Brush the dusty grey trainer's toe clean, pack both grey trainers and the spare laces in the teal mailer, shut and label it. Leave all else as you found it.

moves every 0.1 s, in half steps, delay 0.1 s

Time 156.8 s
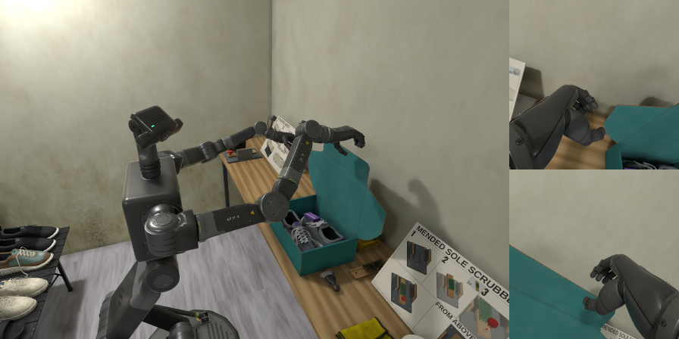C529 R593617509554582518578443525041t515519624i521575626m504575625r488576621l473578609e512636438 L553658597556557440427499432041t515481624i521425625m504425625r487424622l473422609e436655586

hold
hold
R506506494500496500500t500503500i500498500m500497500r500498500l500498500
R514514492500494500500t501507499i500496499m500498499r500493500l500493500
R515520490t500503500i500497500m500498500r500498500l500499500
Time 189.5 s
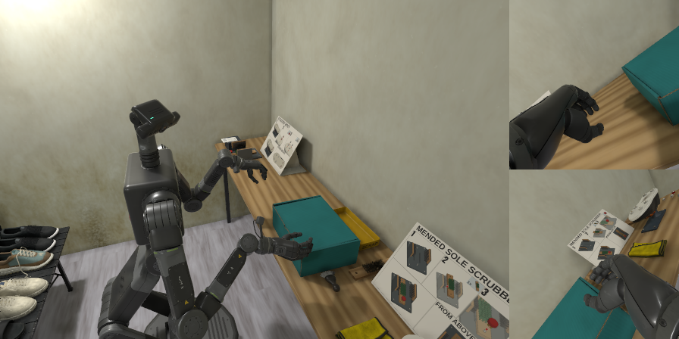C529 R544686463569520569570500429031t515524625i521570626m504569625r487570622l473572609e448705391 L504688574535593512412537470026t515473624i521433625m504433625r488432622l473430609e415711564

B501560500
B501563500
B501566500
B500568500
B500569500
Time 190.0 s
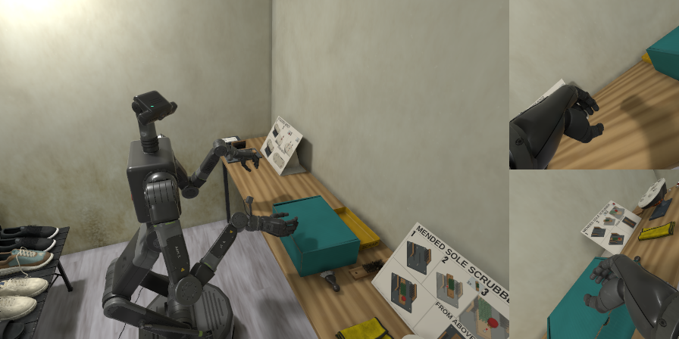C529 R534686495569520569571500429031t515524625i521570626m504569625r487570622l473572609e438705423 L493688606535593512412537470026t515473624i521433625m504433625r488432622l473430609e405711596

B501569501
B501570501
B501570500
B501568500
B501568501
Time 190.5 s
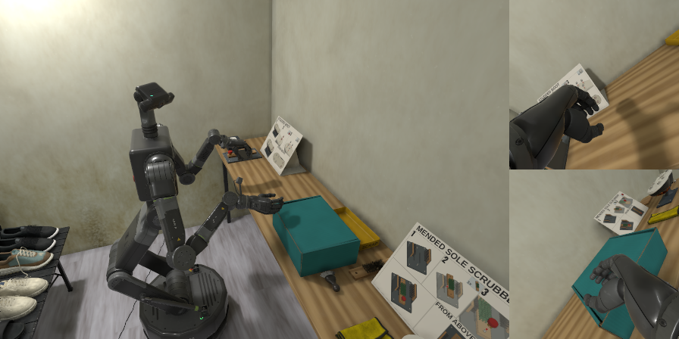C529 R522686532569521569571500429031t515524625i521570626m504569625r487570622l473572609e426705459 L481688643535593512412537470026t515473624i521433625m504433625r488432622l473430609e393711632

B501565501
B501561500
B500556500
B500553500
B501548500
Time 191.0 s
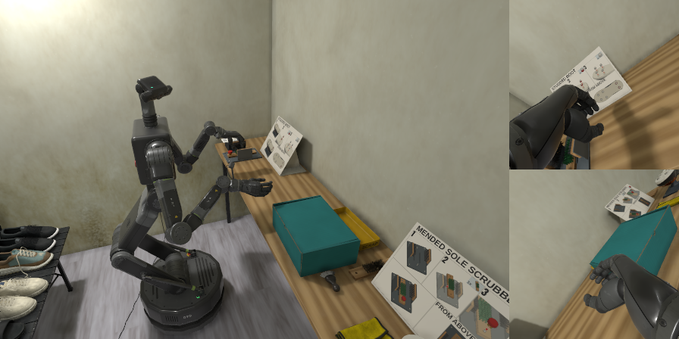C529 R511686568569521569571500429031t515524625i521570626m504569625r487570622l473572609e414705498 L469688679535593512412537470026t515473624i521433625m504433625r488432622l473430609e381711671

B501544500
B500538500
B500531500
B501526500
B501518500
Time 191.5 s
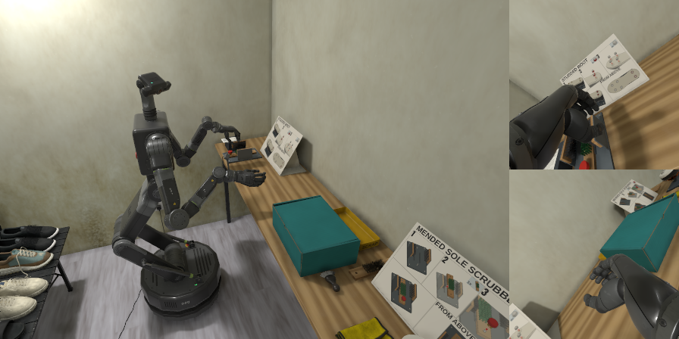C529 R504686587569521569571500429031t515524625i521570626m504569625r487570622l473572609e409705514 L463688698535593512412537470026t515473624i521433625m504433625r488432622l473430609e375711687

B500512500
B500506501
hold
hold
hold
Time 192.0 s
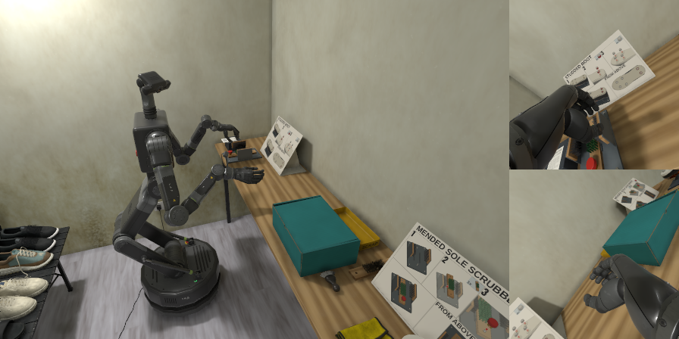C529 R503686593569521569571500429031t515524625i521570626m504569625r487570622l473572609e407705520 L461688703535593512412537470026t515473624i521433625m504433625r488432622l473430609e374711693

hold
hold
L480504539502500492500
L460510576504500486500
L448514593505500484500
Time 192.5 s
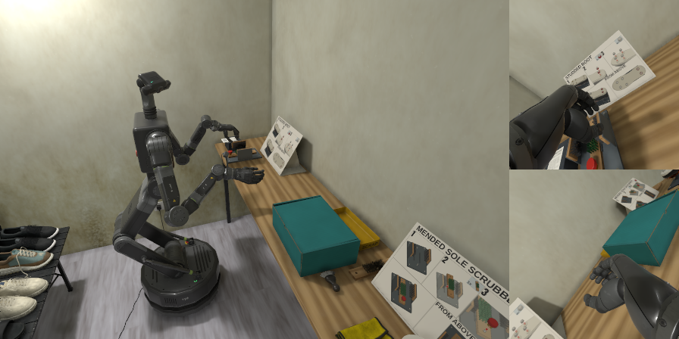C529 R503686592569521569571500429031t515524625i521570626m504569625r487570622l473572609e407705520 L459688708538592513413540470026t515473624i521433625m504433625r488432622l473430609e366712695

L449514591506500482500
L451514592507500483500
L454514591506500485500
L454514591505500484500e422490510
L453514588506500482500
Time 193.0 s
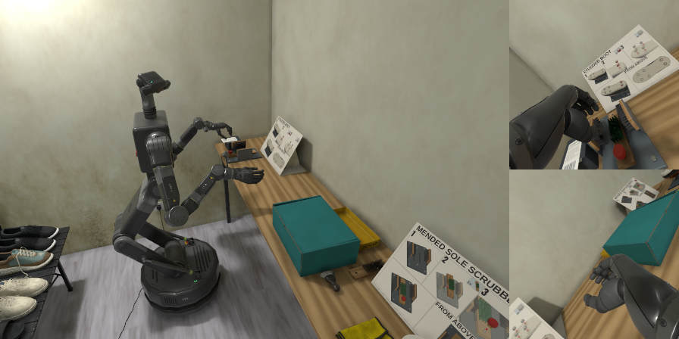C529 R503686593569520569571500429031t515524625i521570626m504569625r487570622l473572609e407705520 L448691730550585517419553473026t515473624i521433625m504433625r488432622l473430609e346711700

L453518588507500481500
L454522587508500479500
L458526584509500477500
L459528578509500477500e436466518
L460530576507500476500e463482504
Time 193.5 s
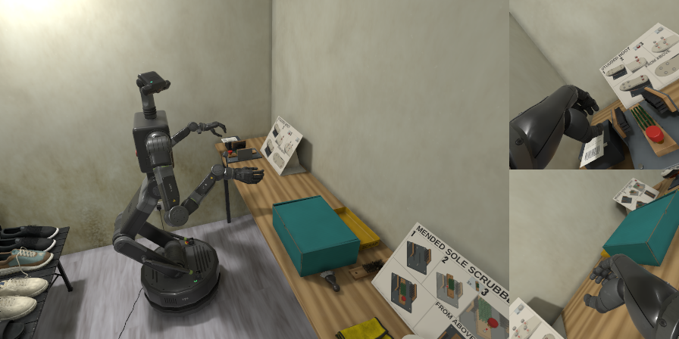C529 R503686593569520569571500429031t515524625i521570626m504569625r487570622l473572609e407705520 L436696754565573521430568477026t515473624i521433625m504433625r488432622l473430609e326705703

L463530571507500476500e512518475
L471526557508498479500e543536462
L487512530505500487500
hold
hold
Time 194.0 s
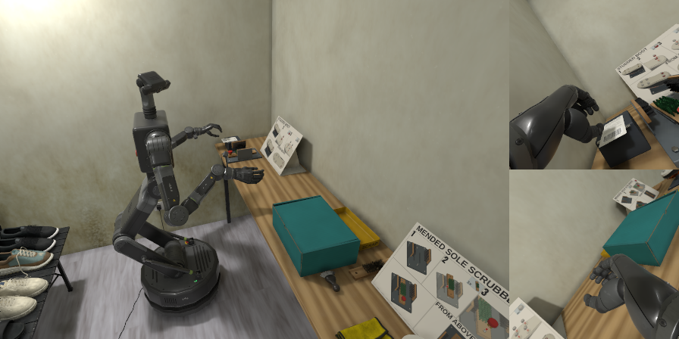C529 R503686593569521569571500429031t515524625i521570626m504569625r487570622l473572609e407705520 L427703770577559525445581481026t515473624i521433625m504433625r488432622l473430609e327708699

hold
hold
hold
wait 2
L498524499502498501500
L492548498502496501500
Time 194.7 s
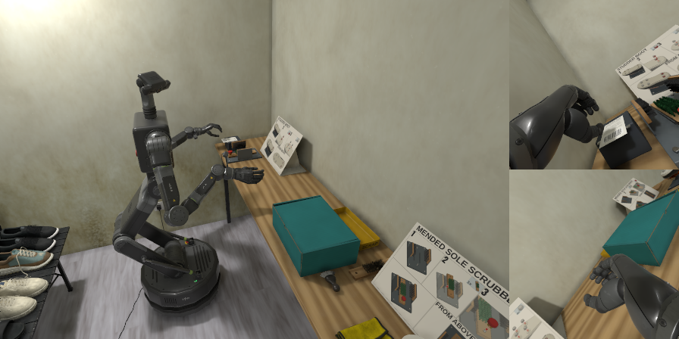C529 R503686593569521569571500429031t515524625i521570626m504569625r487570622l473572609e407705520 L428702770577559525444581482026t515473624i521433625m504433625r488432622l473430609e327708699

L490558497500496500500
L490554497500496500500
L496546500
L503536502499498502500
L515524506
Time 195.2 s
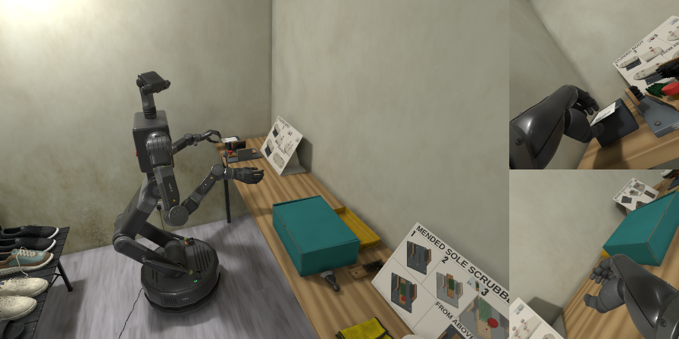C529 R503686593569521569571500429031t515524625i521570626m504569625r487570622l473572609e407705520 L425716770576558528445581480026t515473624i521433625m504433625r488432622l473430609e331712691

L521512508
L526504511
L529500510
L529500510
L527498509
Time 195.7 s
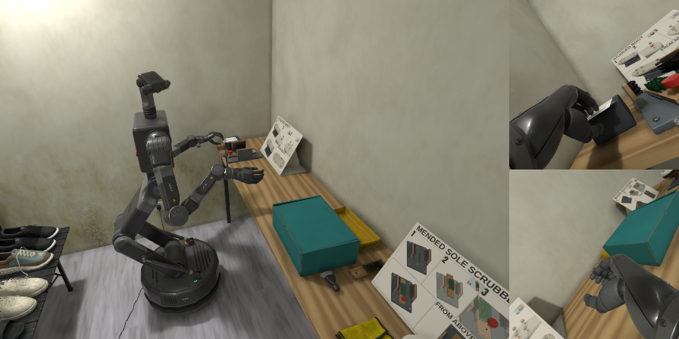C529 R503686593569521569571500429031t515524625i521570626m504569625r487570622l473572609e407705520 L430719772576559528445581480026t515473624i521433625m504433625r488432622l473430609e337713693

L518498506
hold
hold
Lt500498500i500503500m500503500r500504500l500503500
Lt500496500i500505500m500505500r500506500l500505500
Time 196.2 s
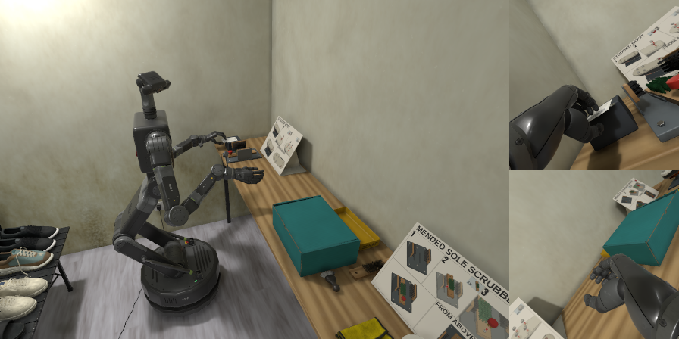C529 R503686593569521569571500429031t515524625i521570626m504569625r487570622l473572609e407705520 L434719773576559528445581480026t515473624i521433625m504433625r488432622l473430609e340713695

Lt500496500i500505500m500505500r500506500l500505500
Lt500496500i500505500m500505500r500506500l500506500
Lt500496500i500505500m500505500r500506500l500506500
Lt500496500i500506500m500501500r500506500l500506500
Lt500496500i500501499r500506499l500506500
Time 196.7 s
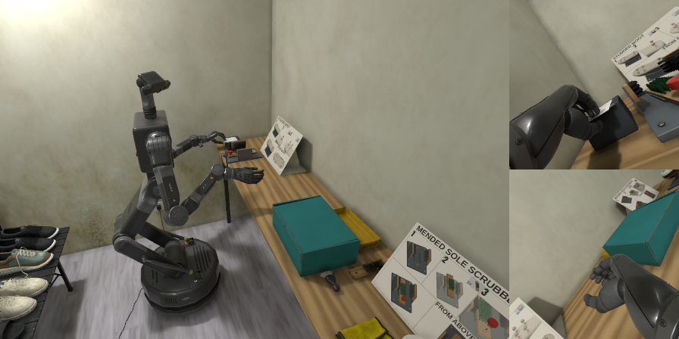C529 R503686593569521569571500429031t515524625i521570626m504569625r487570622l473572609e407705520 L434719773576559528445581480013t515467624i521440626m504439626r488442622l472439609e340713695

Lt500496500i500500499r500502499l500506500
Lt500496500r500501499l500505500
Lt500496500
Lt500496500i500499500
Lt500496500
